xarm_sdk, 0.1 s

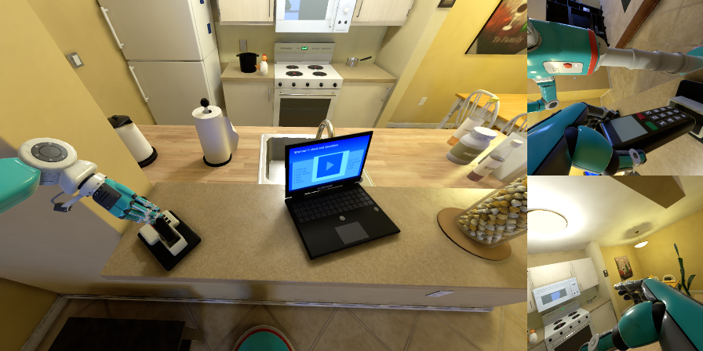R 343 -254 549, 96 26 -15, 29 -90 32, 63, tips 10 -8 81, 14 69 82, 3 70 83, -8 70 80, -19 69 68. L 299 256 186, 39 -32 -87, 67 74 3, 44, tips 15 -5 83, 14 -61 84, 1 -57 84, -8 -70 80, -19 -69 68. Camera 100 3 503, 70 2 -71, 3 -100 0
right.set_servo_cartesian([343.5, -254.2, 549.3, 114.7, -69.6, 81.7])
right.set_gripper_position(850)
right.move_thumb(9.8, -7.6, 81.3)
right.move_index(13.9, 69.4, 82.1)
right.move_middle(2.6, 69.8, 82.7)
right.move_ring(-8.3, 70.1, 80.3)
right.move_little(-18.6, 68.6, 67.6)
left.set_servo_cartesian([299.0, 255.8, 185.7, 178.2, 29.9, 137.1])
left.set_gripper_position(594)
left.move_thumb(14.6, -4.8, 82.7)
left.move_index(14.2, -61.4, 84.4)
left.move_middle(1.4, -56.6, 83.5)
left.move_ring(-8.3, -70.2, 80.2)
left.move_little(-18.6, -68.7, 67.6)

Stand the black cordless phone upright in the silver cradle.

right.set_servo_cartesian([343.5, -254.2, 549.3, 114.6, -69.7, 81.9])
left.set_servo_cartesian([298.5, 255.6, 174.0, 178.0, 29.5, 136.8])
left.set_gripper_position(392)
left.move_thumb(13.6, -26.2, 79.6)
left.move_index(15.0, -54.9, 84.4)
left.move_middle(2.3, -43.2, 80.6)
